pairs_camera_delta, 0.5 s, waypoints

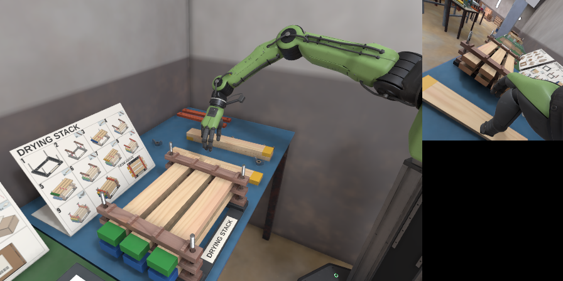R 9 9 987, -2 87 49, -45 43 -78, 69, tips 15 5 125, 23 89 125, 6 89 125, -10 41 66. Base. Camera 609, 3 -87 -50

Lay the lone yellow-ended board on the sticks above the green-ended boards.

position x=-4 y=+83 z=+48 rotation rx=-0.2 ry=-0.1 rz=-0.1 grip=-1 thumb thumb_x=+0 thumb_y=+0 thumb_z=+0 index index_x=+0 index_y=+0 index_z=+0 middle middle_x=+0 middle_y=+0 middle_z=+0 ring ring_x=+0 ring_y=+0 ring_z=-1 | base forward=+0 left=+0 turn_left=+0.0
